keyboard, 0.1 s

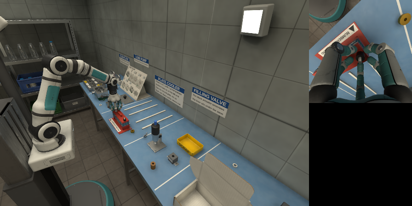R -330 683 1060, 0 100 0, 82 0 58, 36, tips 0 -26 146, 25 -8 147, 16 21 147, -15 21 146, -25 -8 147. Base. Camera 786, 0 51 86, 100 0 0

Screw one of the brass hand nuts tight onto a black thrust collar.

> r8 w1
